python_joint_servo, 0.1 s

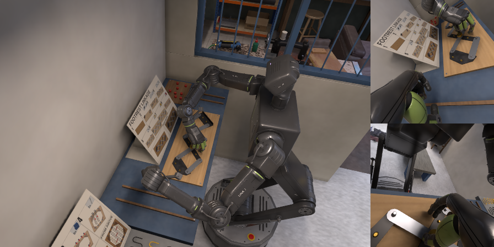R joints 85 20 -100 93 121 -68 -80, 352 14 837, 0 0 -100, -80 61 0, 39, tips 13 17 125, 24 71 125, 7 71 125, -10 40 66, -21 40 59. L joints 43 47 -11 85 -97 101 129, 489 339 920, 0 0 -100, -38 93 0, 18, tips 17 -24 106, 17 -70 108, 6 -43 74, -10 -40 66, -21 -39 60. Torso joints 366. Base. Camera 270 936 1950, 12 -69 -71, -98 -21 4
right.servo_j([1.477, 0.344, -1.742, 1.618, 2.119, -1.190, -1.393])
right.gripper.move(0.039)
right.move_thumb(0.013, 0.017, 0.125)
right.move_index(0.024, 0.071, 0.125)
right.move_middle(0.007, 0.071, 0.125)
right.move_ring(-0.010, 0.040, 0.066)
right.move_little(-0.021, 0.040, 0.059)
left.servo_j([0.751, 0.814, -0.199, 1.484, -1.690, 1.755, 2.255])
left.gripper.move(0.018)
left.move_thumb(0.017, -0.024, 0.106)
left.move_index(0.017, -0.070, 0.108)
left.move_middle(0.006, -0.043, 0.074)
left.move_ring(-0.010, -0.040, 0.066)
left.move_little(-0.021, -0.039, 0.060)
torso.move(0.366)
base.move(0.000, 0.000, 0.000)

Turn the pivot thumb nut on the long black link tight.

right.servo_j([1.488, 0.301, -1.756, 1.612, 2.129, -1.164, -1.368])
right.gripper.move(0.036)
right.move_thumb(0.016, 0.021, 0.125)
right.move_index(0.024, 0.072, 0.125)
right.move_ring(-0.010, 0.040, 0.065)
right.move_little(-0.022, 0.040, 0.058)
left.servo_j([0.754, 0.813, -0.200, 1.480, -1.691, 1.756, 2.254])
left.move_thumb(0.016, -0.023, 0.106)
left.move_index(0.017, -0.071, 0.108)
left.move_ring(-0.010, -0.040, 0.065)
base.move(0.000, 0.000, 0.001)
